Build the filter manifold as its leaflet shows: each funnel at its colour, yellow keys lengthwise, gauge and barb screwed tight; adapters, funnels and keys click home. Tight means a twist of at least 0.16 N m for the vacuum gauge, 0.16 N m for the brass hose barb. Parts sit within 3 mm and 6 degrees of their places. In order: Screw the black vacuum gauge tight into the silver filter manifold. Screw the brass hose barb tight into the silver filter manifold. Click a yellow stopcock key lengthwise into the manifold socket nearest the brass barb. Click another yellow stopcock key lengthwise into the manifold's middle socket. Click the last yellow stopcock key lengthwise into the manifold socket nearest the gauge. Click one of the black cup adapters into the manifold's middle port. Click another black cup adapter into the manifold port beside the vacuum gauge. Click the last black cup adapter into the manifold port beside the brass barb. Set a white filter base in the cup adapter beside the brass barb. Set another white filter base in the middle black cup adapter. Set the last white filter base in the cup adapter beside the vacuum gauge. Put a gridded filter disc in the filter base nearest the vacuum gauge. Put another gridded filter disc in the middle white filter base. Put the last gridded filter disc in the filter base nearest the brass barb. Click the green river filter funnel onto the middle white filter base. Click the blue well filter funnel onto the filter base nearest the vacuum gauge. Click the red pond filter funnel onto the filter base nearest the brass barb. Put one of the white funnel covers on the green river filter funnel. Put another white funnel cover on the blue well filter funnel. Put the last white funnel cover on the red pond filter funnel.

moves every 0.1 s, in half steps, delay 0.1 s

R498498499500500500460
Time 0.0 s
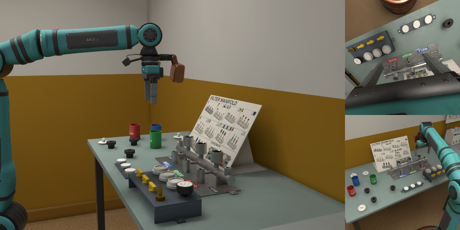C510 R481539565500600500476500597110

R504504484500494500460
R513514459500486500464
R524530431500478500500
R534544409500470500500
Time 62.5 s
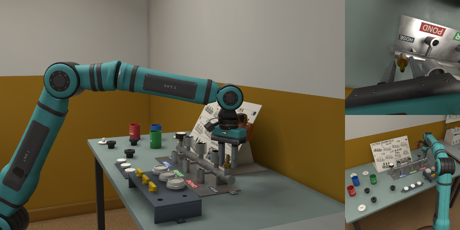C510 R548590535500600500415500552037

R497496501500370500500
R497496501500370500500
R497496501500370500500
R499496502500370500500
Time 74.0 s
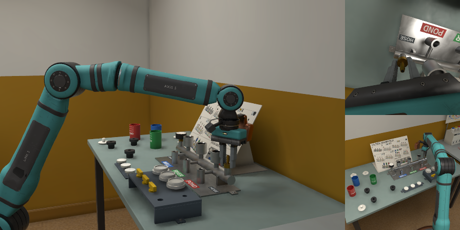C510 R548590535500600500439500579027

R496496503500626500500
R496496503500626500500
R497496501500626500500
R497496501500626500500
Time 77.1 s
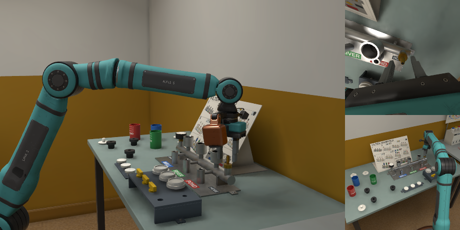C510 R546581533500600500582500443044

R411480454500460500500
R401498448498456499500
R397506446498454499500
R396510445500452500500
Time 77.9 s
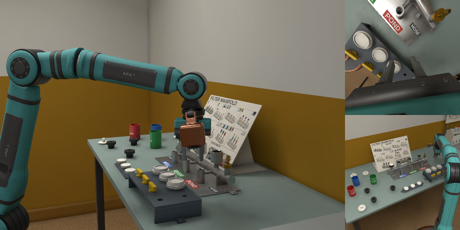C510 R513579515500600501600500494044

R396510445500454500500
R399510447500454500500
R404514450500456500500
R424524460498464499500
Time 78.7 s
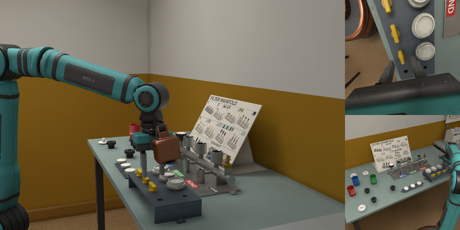C510 R486587501500600500593500536044

hold
hold
R500518500498500499486
R500540500
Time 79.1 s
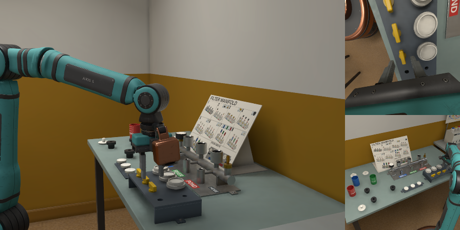C510 R486587500500600500593500536042

R502550501500498500500
R500542500
R500522500
R497510501
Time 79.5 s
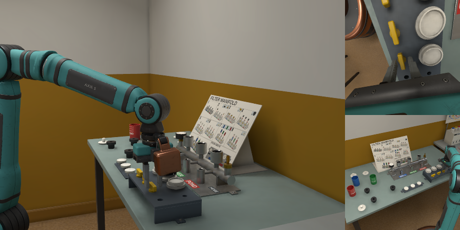C510 R487595500499600500593501537030

hold
hold
hold
R497496501501500498478
hold
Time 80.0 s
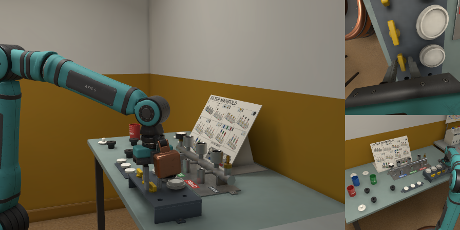C510 R487596500499600500593500537029

hold
R499498502
hold
hold
R499466502498500499490
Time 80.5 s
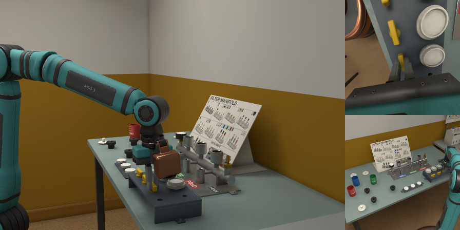C510 R487596500500600501593500537011

R501436503
R508410511
R520410527
R540434552
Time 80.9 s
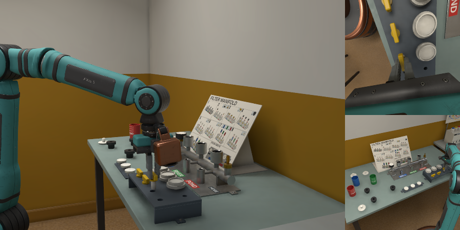C510 R488584502501600500593500537011

R561460577
R577484597
R584492605502502501500
R584498608
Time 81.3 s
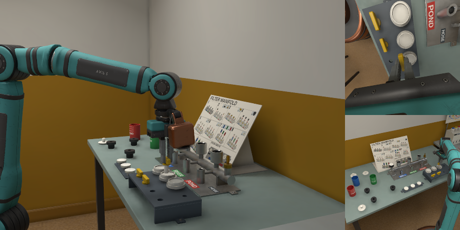C510 R500579517500600499593500536010

R586498609
R586498609
R585500606
R579506598
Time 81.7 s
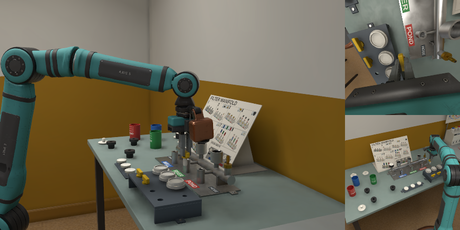C510 R516579535500600500593501536010

R567516585
R546530562
R527538538
R509532516
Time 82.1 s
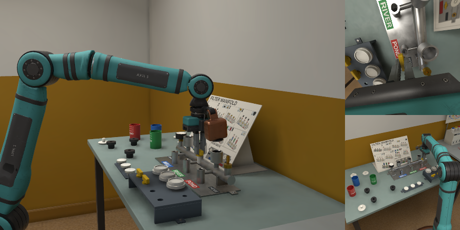C510 R526584547500600500593500536010

hold
hold
hold
hold
R499498502
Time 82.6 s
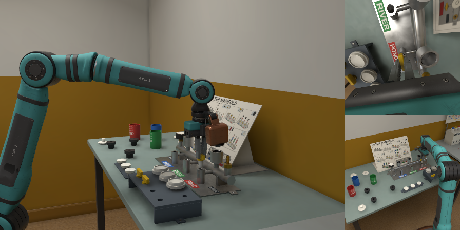C510 R526586548500600500593500536010

R500500500
R500504500
R498508499
R497510501
R497510501
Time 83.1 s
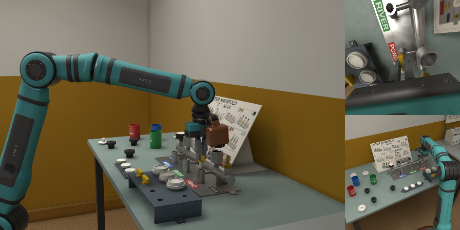C510 R526588548500600500593500536010

R497510501
R497512501
R497512501
R499512502
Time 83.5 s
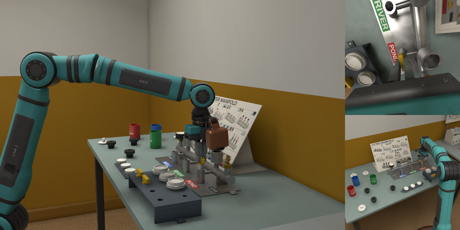C510 R526590548500600500593500536010

R499510502
R497512501
R497512501
R497512501
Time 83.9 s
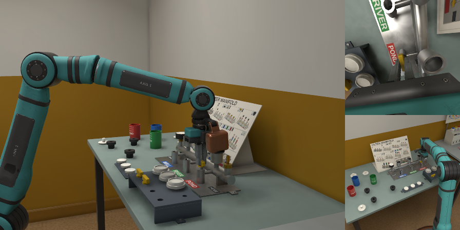C510 R526593548500600500593500536010

R499510502
R497510501
R497512501
R497514501
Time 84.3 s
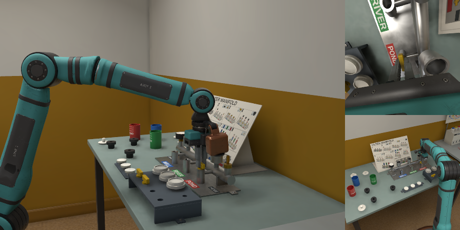C510 R526594548500600500593500536010

R497518501
R499522502
R499498502500500500500
hold
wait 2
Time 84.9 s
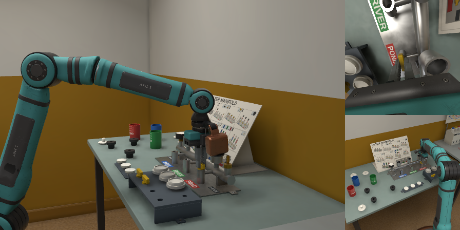C510 R526594548500600500593500536010

hold
hold
R497496501
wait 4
R497496501500500500519
hold
hold
R499498502
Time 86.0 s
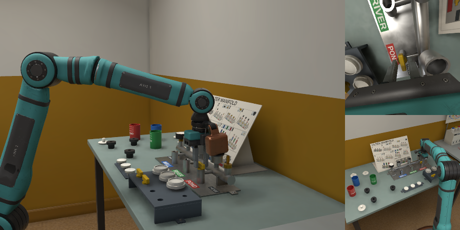C510 R526594548500600501593500536029

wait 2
R497472501
R496444500497500501500
R491422495
R481422489
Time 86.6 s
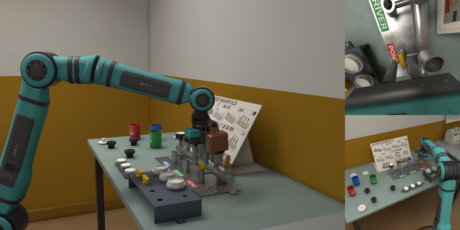C510 R526589548500600500593500536029

R457442474
R434464459
R413486443
R402498437
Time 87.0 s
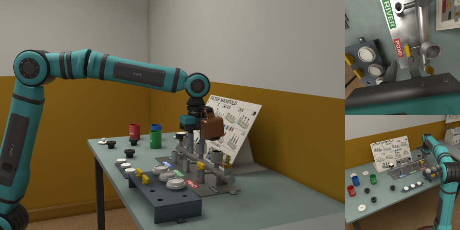C510 R519580543500600499593500536029

R396504432
R393506432500500500500
R393506432
R393506432
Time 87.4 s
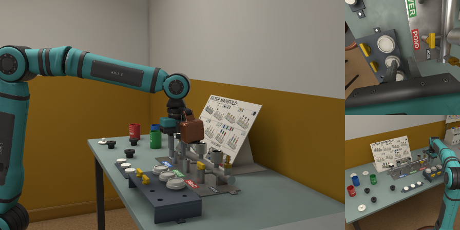C510 R501581531500600500593500536029

R400510436
R411514442
R433524456
R454528472
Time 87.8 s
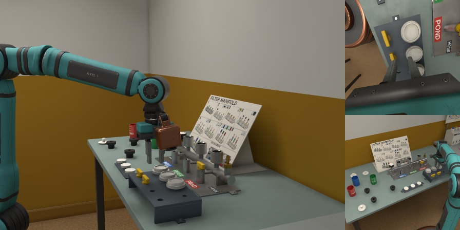C510 R484583519500600500593500536029

R475522487
hold
hold
hold
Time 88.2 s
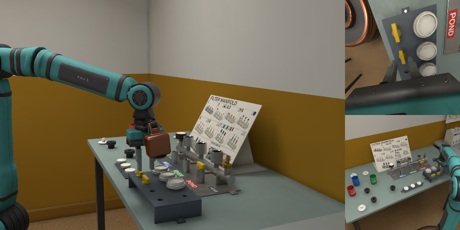C510 R480587517500600500593500536029

R499520502
R499540502500498500500
R497550501
R498540499
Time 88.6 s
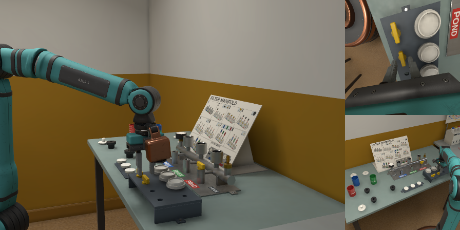C510 R480593517500600500593500537029

R497524501
hold
hold
hold
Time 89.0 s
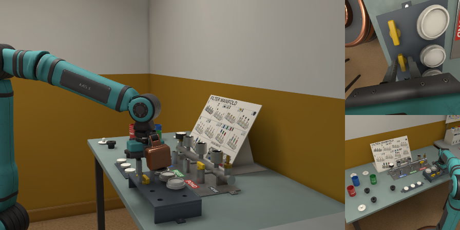C510 R480596517500600500593500537029

R497496501500500500478
hold
hold
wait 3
R499468502500500500490
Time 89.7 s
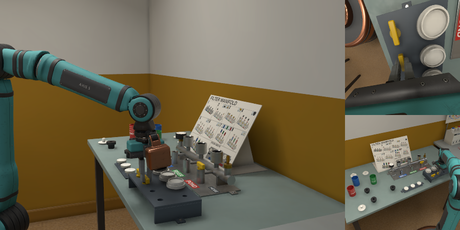C510 R480596517500600500593500537011

R501440503
R503414511
R510414524
R527432551
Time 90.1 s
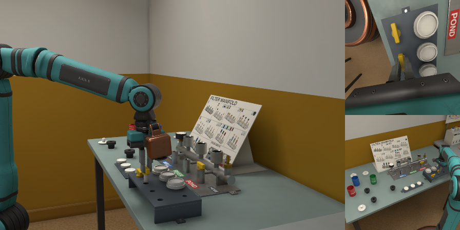C510 R481584518500600500593500537010

R543458576
R557482600
R562492612
R564496617
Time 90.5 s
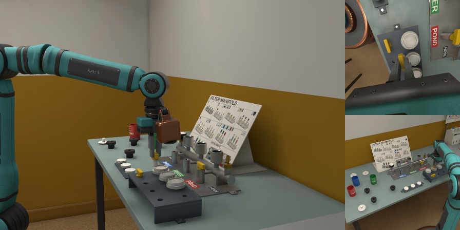C510 R490579533499600499593501537010

R564498617501502498500
R565498618
R565500618
R565498618
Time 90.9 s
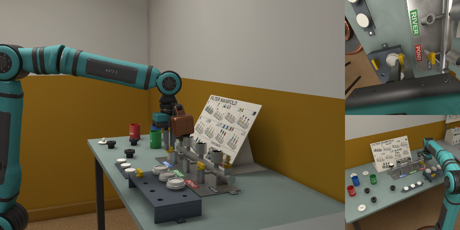C510 R502579554500600499593501536010

R565502615
R557506604
R549518589
R533530561
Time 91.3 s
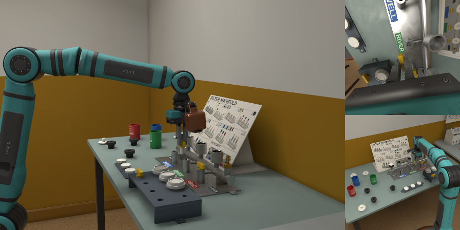C510 R512580572500600499593501536010

R519538536
R507530516
hold
R497502501
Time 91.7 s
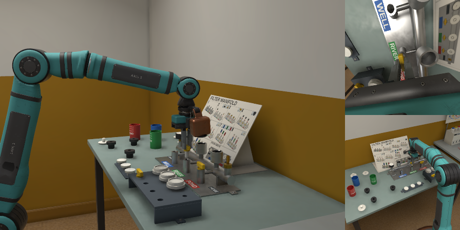C510 R515586577500600500593500536010

hold
R498498499
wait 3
R498498499
hold
hold
R498498499
R498502499
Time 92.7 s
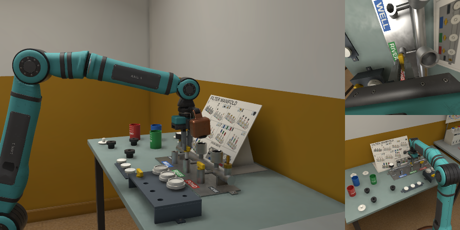C510 R515586577500600500593500536010

R498506499
R500508500
R500510500
R498510499
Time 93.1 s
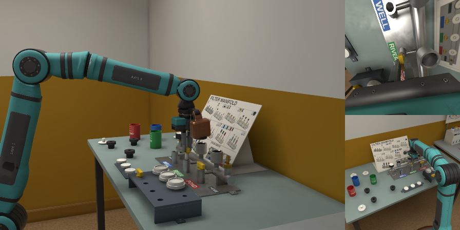C510 R515588577500600500593500536010

R497512501
R498512499
R498514499
R498512499
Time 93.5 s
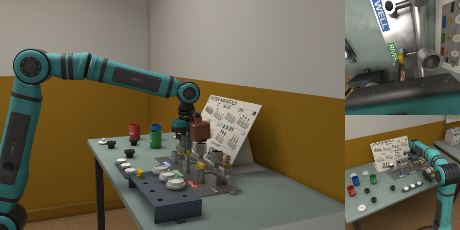C510 R515590577500600500593500536010

R498512499
R498512499
R498514499
R498512499
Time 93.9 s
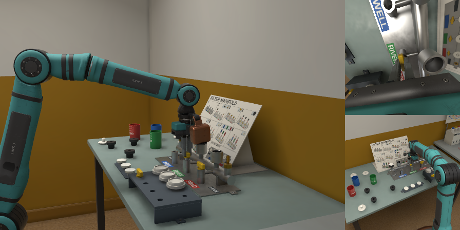C510 R515593577500600500593500536010

R498512499
R498512499
R498512499
R498518499
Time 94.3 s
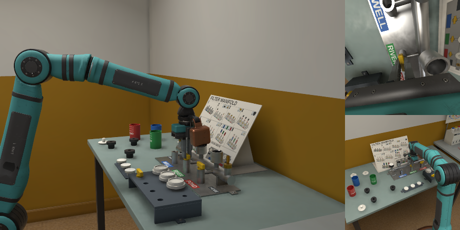C510 R515594577500600500593500536010

R498520499
R499522497
R498498499
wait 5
R499498497500500500519
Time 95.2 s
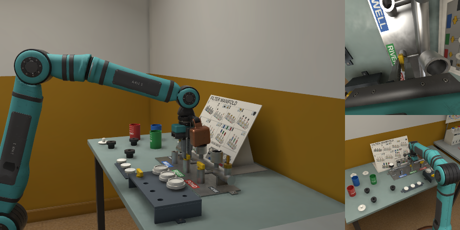C510 R515594577500600500593500536010

hold
hold
hold
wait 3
R498470499
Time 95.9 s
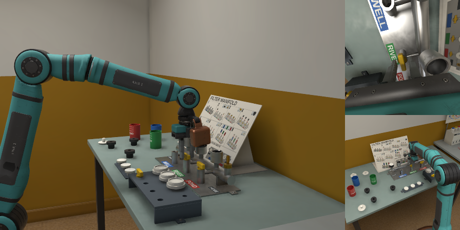C510 R515594577500600500593500536029

R497440496
R491418491
R482418483
R462442461
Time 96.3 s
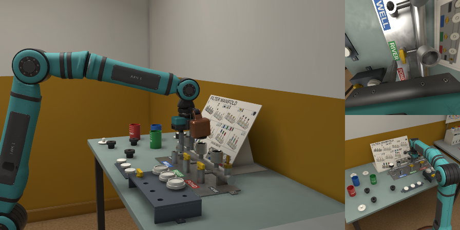C510 R514583575500600500593500536029

R440466440
R422490418
R410500410
R408506406
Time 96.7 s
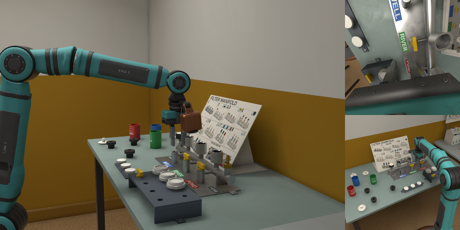C510 R502580563500600500593500536029

R406506405
R407506403
R407506403
R411510408
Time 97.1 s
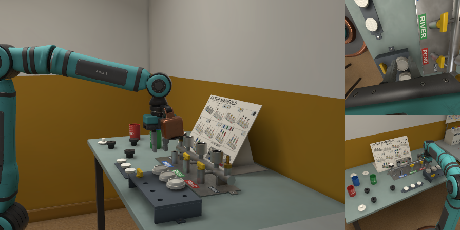C510 R486581546500600501593500536029

R419514419
R438524439
R459530459
R478524479
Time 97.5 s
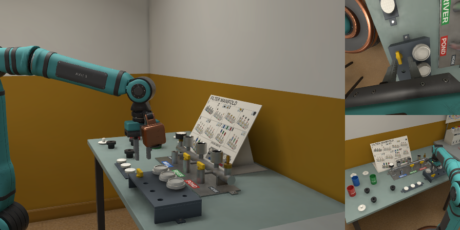C510 R475585534500600500593500536029

hold
hold
hold
R500520500500498500500
R500540500
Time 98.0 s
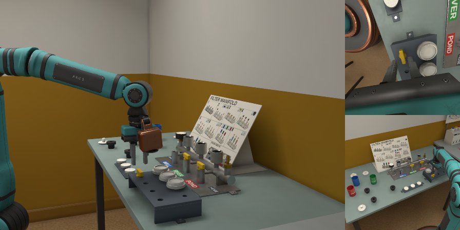C510 R474587533500600500593500536029

R500550500
R500542500
R498524499
hold
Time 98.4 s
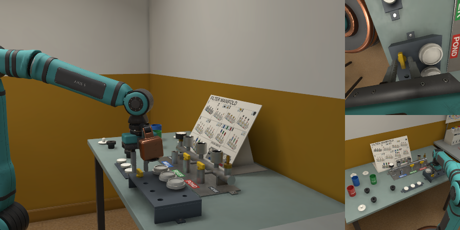C510 R474595533500600500593500537029

hold
hold
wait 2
R498498504
hold
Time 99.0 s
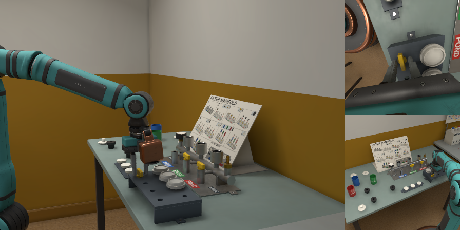C510 R474596533500600500593500537029

hold
hold
R497498501500500500478
hold
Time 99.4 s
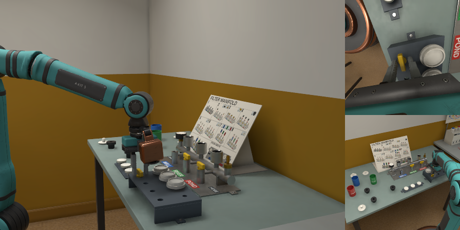C510 R474596533500600500593500537017

hold
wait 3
R498470499498500499490
R499440502
R502416508
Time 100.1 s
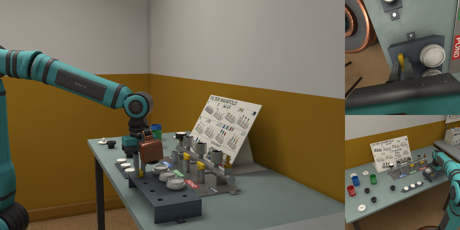C510 R474594533500600500593500537011

R506416522
R519438549
R530462578
R540484602
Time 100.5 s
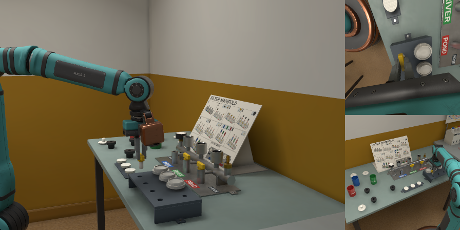C510 R477580540500600499593500537010

R546492616
R546496621
R546496623
R547498622
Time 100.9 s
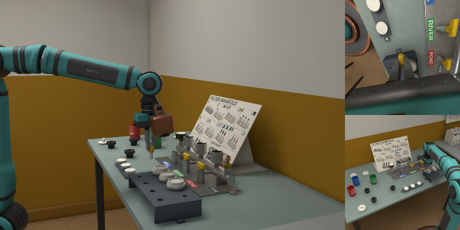C510 R484580558500600499593501537010

R549498623
R549498623503502499500
R548498624
R547498622
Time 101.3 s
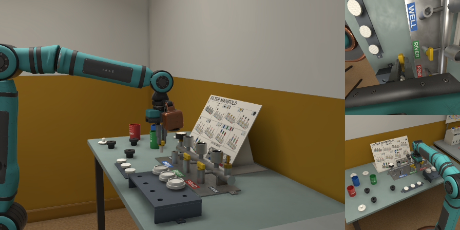C510 R493580579500600499593500536010

R546500619
R543506608
R536514593
R524530564
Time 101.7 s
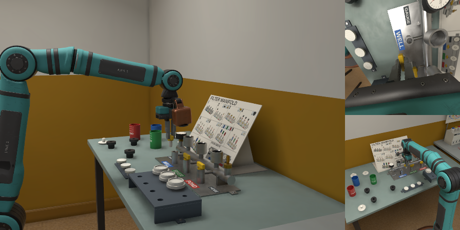C510 R501580600500600499593500536010

R512536536
R504530514
hold
hold
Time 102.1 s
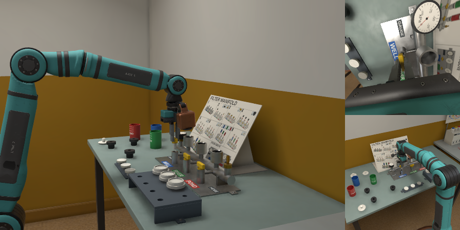C510 R504586606500600500593500536010

R498498499
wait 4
R499498497
hold
hold
hold
